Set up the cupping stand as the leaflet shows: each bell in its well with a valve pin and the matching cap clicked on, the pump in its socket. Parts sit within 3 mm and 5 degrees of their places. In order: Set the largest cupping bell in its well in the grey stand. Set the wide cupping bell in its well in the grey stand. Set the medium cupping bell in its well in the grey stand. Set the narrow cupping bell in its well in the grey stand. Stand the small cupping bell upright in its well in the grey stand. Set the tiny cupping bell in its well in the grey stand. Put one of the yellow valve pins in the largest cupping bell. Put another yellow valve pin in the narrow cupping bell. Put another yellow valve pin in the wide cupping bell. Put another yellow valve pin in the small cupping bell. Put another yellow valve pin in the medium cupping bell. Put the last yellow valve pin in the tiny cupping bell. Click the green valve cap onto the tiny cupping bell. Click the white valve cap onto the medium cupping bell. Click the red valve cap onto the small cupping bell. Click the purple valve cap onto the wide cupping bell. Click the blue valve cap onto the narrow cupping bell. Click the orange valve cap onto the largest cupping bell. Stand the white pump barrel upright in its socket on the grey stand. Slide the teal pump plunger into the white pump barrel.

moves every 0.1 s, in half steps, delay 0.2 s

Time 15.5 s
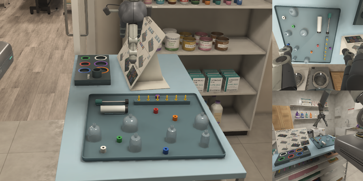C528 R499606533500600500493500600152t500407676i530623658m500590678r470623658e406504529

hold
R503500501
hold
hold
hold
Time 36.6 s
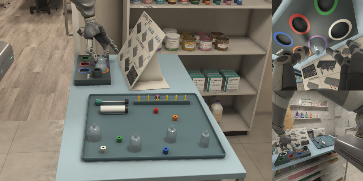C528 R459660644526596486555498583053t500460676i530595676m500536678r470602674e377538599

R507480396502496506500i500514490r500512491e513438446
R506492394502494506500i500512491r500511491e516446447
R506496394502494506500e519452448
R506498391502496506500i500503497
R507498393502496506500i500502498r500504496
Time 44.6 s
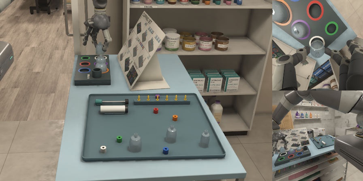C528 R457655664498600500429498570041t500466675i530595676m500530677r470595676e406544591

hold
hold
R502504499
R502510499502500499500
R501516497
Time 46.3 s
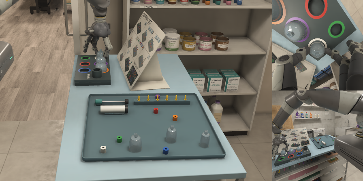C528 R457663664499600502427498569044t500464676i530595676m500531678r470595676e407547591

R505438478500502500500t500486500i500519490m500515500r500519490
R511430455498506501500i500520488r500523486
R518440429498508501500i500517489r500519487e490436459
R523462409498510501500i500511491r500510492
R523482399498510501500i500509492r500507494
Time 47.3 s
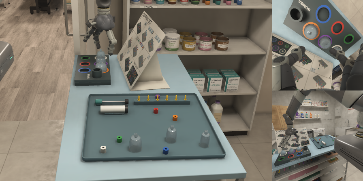C528 R465645632499600502435498576075t500449675i530625657m500548678r470623658e406523572

R525502398498510501500e504476462
R523502399498508501500e507480460
R525502398500508500500e509482459
R526504396500508500500
R525502398498508501500
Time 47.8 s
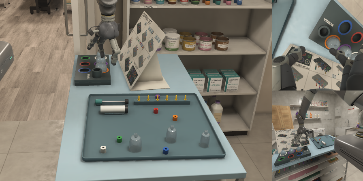C528 R471646607499600502441498581075t500449675i530624657m500548678r470624657e408515560

R523504399498508501500
R525502398500510500500
R525502398500510500500
R525502398497508499500
R525502398497508499500
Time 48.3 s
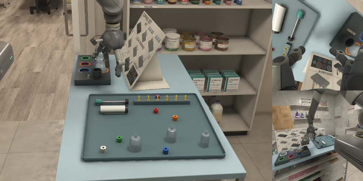C528 R479647576499600502448497586075t500449675i530624657m500548678r470624657e411511547

R523504399500508500500e513500465
R525504398500508500500e514502467
R525502398500510500500e517504463
R525502398500510500500
R524502397498508501500
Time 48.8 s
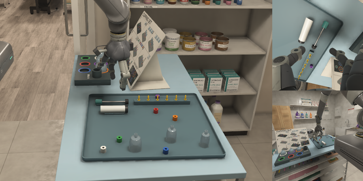C528 R486648547499600502455498589075t500449675i530624657m500548678r470624657e415511536

R524502397498508501500
R525504398499508498500
R525504398499508498500
R525502398500510500500e522516464
R525502398500510500500
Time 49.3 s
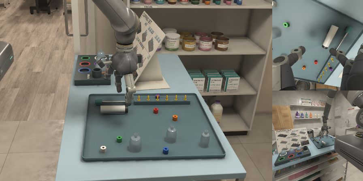C528 R493648519499600502463498593075t500449675i530624657m500548678r470624657e421513524

R525504398499508498500
R523506399499508498500
R525508401500508500500
R523512409500508500500
R517518430499506498500
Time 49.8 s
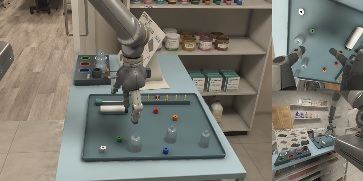C528 R500649491500600502471498596075t500449675i530624657m500548678r470624657e427518513

R510518456499504498500
R504512481
hold
R500500500
hold
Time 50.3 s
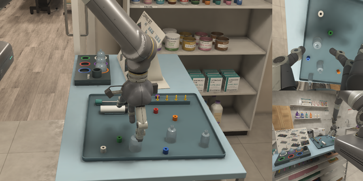C528 R504653474500600503476497597075t500449675i530624657m500548678r470624657e432525504

R500502500498502501500t500504500m500496500
R501518502498512501500t500512500m500488500
R502534503500522500500e516518511
R499542503500516500500t500512500m500488500e517522508
R500540500500506500500t500512500m500489500e514520500
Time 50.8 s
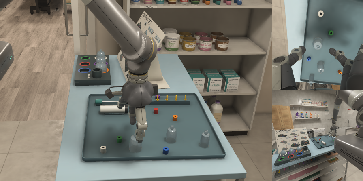C528 R504654474500600502477498597072t500451676i530624657m500546678r470624657e433526505

R500534500t500512500m500489500
R500528500t500501500m500498500
R500520500t500505499i500498502m500492498r500497503
R498514501t500502500i500500499m500497500r500500501
Rt500508499i500498502m500490498r500496504
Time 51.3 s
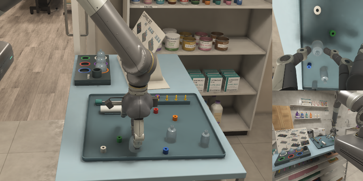C528 R505665475499600502487498599037t500468676i530624657m500529678r470624657e437532505

R499504498t500512497i500495504m500485496r500493505
Rt500513497i500492506m500483495r500490508
Ri500491507r500492506
R498502501i500492506m500482495r500492506
R497486507t500511497i500492505r500492505
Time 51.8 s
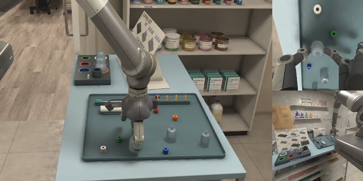C528 R505666474500600502487498599036t500469675i530618663m500528677r470617663e437532504

R492470517i500493505r500492505
R480462543i500493504r500492505
R468466573i500494504r500492505
R463474590i500498501r500493504
R461480594i500497501r500496502e466460555
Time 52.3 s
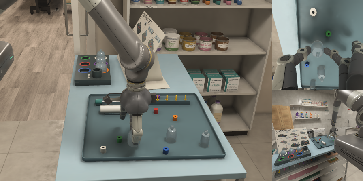C528 R502661479500600502487498599036t500469676i530607671m500528678r470606671e434527507

R459484595e469466555
R459488595i500497501r500498500e467468549
R459488595i500496502r500498501e465472546
R459488595i500495502r500497501e465474546
R459488595
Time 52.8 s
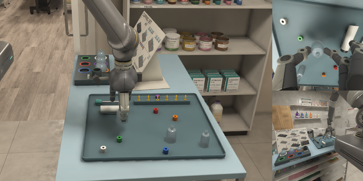C528 R492656502500600502487498599036t500469676i530601673m500528678r470599675e424516521

R460488597i500496501r500497501
R459488595
R459488595500502500500
R459488595
R460488597501500502500
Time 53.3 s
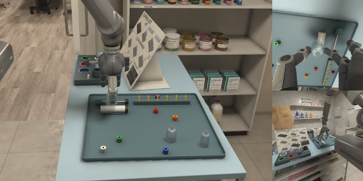C528 R480652532500600502487498599036t500469676i530595676m500528678r470595676e414509533

R459488595e467490540
R459488595
R459488595
R459490595
R459488595
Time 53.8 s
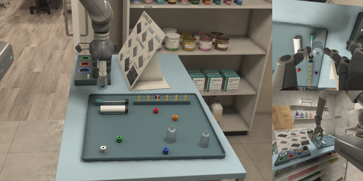C528 R468649558500600502488498599036t500469676i530594676m500528678r470594676e404506544

R460488597
R460488597
R459488595
R459490595e472506537
R459492595e474508541
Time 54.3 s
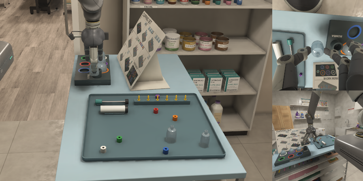C528 R457646585500600501488499599036t500469676i530594676m500528678r470594676e396505553

R459500595e479512542
R461512591
R464534580
R471552566503502501500
R484556539
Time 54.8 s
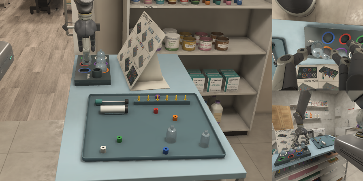C528 R445646611500600501488499599036t500469676i530594676m500528678r470594676e390508565

R494546513502500499500
R500524500
R499506498
hold
R502500499
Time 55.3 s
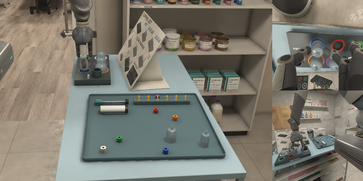C528 R441658621500600502489498599036t500469676i530594676m500528678r470594676e392516574

hold
hold
R500504500
R502510499
R502514499
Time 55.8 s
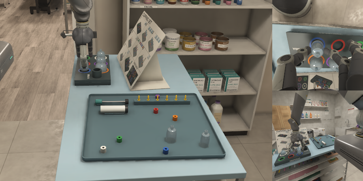C528 R441658621500600502489498599036t500469676i530594676m500528678r470594676e393516574

R500516500
R500516500
R500516500
R500510500
hold
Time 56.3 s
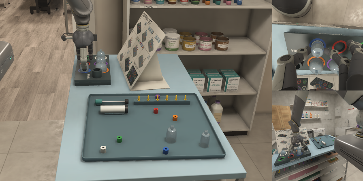C528 R441662621500600502489498599036t500469676i530594676m500528678r470594676e394518575

hold
Rt500508498m500487496
R499500498t500503499m500495499
R499498498t500499500m500501500
R500494500t500498500m500502500
R500478500t500497500m500503500
R504460495t500496500m500504500
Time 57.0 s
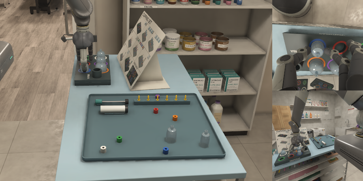C528 R441662621500600502489498599038t500468676i530594676m500530678r470594676e395518576

R519450471t500488500i500513493m500512500r500515492
R538450445t500486500i500517491m500514500r500517491
R552464426i500521488r500517490
R557480418i500515491r500516489e520486464
R560490416i500512492r500514490e523494469
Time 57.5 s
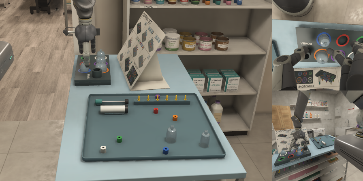C528 R447651613500600503488497599062t500457676i530607669m500542678r470608670e394512568

R560496416i500509493r500511492
R561498413
R561500413i500503497r500502498
R559500415
R559500415
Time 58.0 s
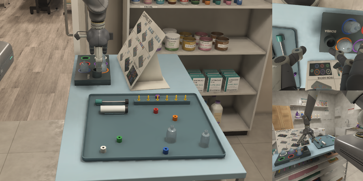C528 R464649589500600503488497599070t500452676i530623658m500545678r470624658e401510558

R561500413
R561500413
R562500415e533512474
R560500416
R560500416
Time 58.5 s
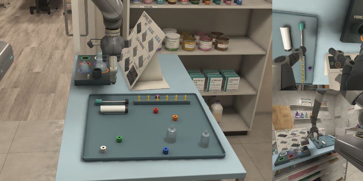C528 R481649565500600502488497599070t500452676i530624657m500545678r470625657e411511548

R559500415
R560500412
R559500415499502498500
R560500416
R562498415
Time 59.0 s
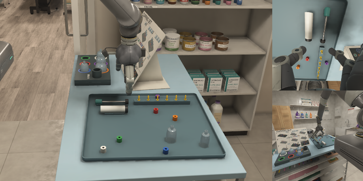C528 R498649542500600502489498599070t500452676i530624657m500545678r470625657e421516538

R561500413e538532466
R559500415e539536468
R560500416
R559500415
R559502415
